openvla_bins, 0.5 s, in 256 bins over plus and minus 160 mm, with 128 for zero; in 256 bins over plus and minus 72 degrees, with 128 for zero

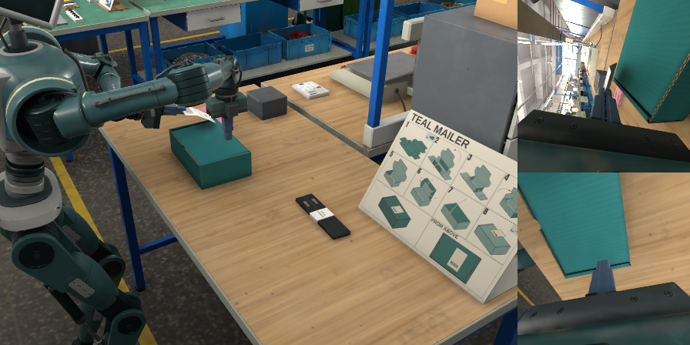R -91 -110 1520, 1 86 52, 89 -24 38, 0. L -247 -199 1643, 86 -4 50, -21 88 43, 0. Base. Camera 849, -1 -85 -53

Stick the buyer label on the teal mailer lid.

128 128 128 128 128 128 0 161 164 83 128 129 128 1 128 128 128
